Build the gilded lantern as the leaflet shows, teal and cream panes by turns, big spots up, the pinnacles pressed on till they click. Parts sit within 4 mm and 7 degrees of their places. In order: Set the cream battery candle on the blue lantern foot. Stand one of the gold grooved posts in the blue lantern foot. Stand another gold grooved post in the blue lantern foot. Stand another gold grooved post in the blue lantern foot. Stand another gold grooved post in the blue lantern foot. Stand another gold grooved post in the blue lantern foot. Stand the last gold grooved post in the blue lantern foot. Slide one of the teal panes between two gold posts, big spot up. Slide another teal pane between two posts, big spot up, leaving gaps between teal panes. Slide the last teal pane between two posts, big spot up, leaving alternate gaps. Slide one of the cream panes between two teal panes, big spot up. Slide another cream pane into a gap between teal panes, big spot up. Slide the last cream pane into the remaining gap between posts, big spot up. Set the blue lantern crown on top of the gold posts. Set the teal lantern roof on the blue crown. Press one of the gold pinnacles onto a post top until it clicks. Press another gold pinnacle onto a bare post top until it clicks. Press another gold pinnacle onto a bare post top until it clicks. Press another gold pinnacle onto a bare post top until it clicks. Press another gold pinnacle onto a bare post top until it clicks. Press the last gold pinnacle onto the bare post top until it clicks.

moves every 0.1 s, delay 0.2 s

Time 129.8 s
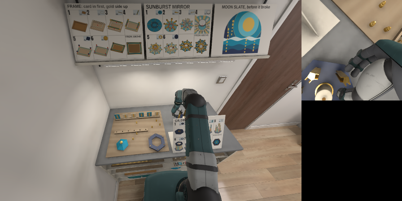C542 R569686411559580504420559488033t515523624i524571625m506571625e552581340

R500488500
R500495500500500500500
hold
hold
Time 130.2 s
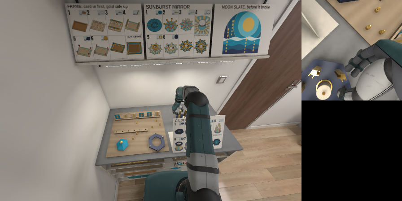C542 R569679411559580504420559488033t515523624i524571625m506571625e552577339

hold
Rt500499501i500502501m500499500
Rt500492502i499510502m499492496
Rt500480502i496523502m499476477
Rt500471499i495529499m499475462
Rt500472497i494525496m502484460
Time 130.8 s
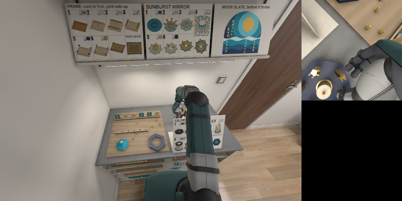C542 R569679411559580504420559488041t515515626i523581627m504561619e552578339

Ri495513496m502494475
Rm500498489
Rm500499494
Rm500500495
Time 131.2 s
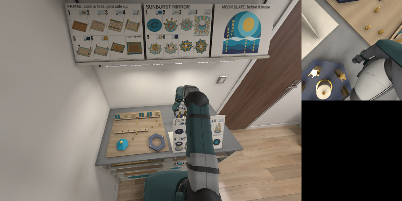C542 R569679411559580504420559488070t515488623i516601625m506543579e552578339

hold
R498500500500501500500t500511501i499489500
R495500501501503500500
R489501502503506499500t500515501
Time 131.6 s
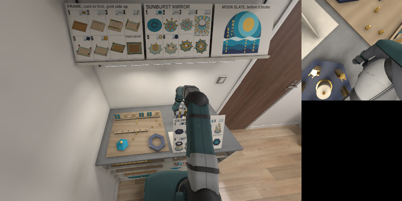C542 R569679411559580504420559489067t515490623i515600626m506543575e552578339

R482501504505510499500t500513500i500491499
R475500505507513500500t500513500i500489500
R469501506509516500500t500513500i500488500
R466501507510518501500t500512500i500488500
